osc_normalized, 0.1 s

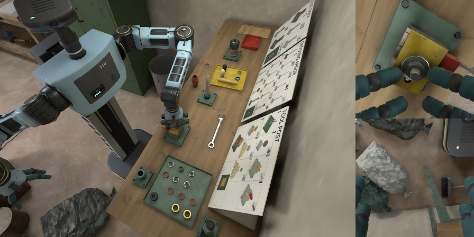R 123 -482 1017, 0 0 -100, 0 100 0, 112, tips 19 -66 131, 19 66 131, -19 66 131, -19 -66 131. L 415 92 930, 0 1 -100, -83 -56 0, 23, tips 19 20 108, 19 -20 108, -19 -15 108, -19 16 108. Base. Camera 763 -299 1741, -36 43 -83, 84 54 -9

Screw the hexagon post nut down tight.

[0.000, 0.000, 0.000, 0.000, 0.000, 0.000, -1.00, 0.000, 0.000, 0.000, 0.000, 0.000, 0.000, 0.000, 0.000, 0.000, 0.000, 0.000, 0.000, -0.014, -0.021, -0.004, 0.001, 0.000, 0.296, 0.74, 0.000, 0.000, 0.000, 0.000, -0.011, 0.002, 0.000, -0.021, 0.001, 0.000, 0.021, 0.001, 0.000, 0.000, 0.000]
